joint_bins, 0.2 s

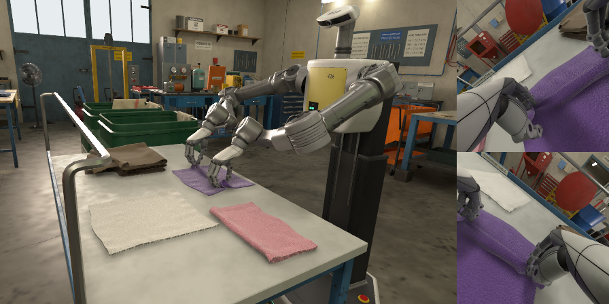R joints 45 62 -70 123 27 -64 73, 589 -214 847, -1 0 -100, 98 18 0, 0, tips 18 46 132, 23 63 135, 6 62 135, -11 57 132. L joints 66 27 -92 114 27 -94 117, 557 -19 822, 2 0 -100, -98 -18 -2, 41, tips 14 -25 134, 25 -82 135, 6 -82 135, -11 -77 131. Torso joints 719. Base. Camera 977 976 1236, -40 -88 -26, -92 40 4

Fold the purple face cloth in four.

128 128 128 128 128 128 128 0 128 128 128 128 128 128 128 128 128 128 128 128 128 128 128 128 128 128 128 91 128 128 128 128 130 128 129 129 128 128 128 128 128 128 128 128
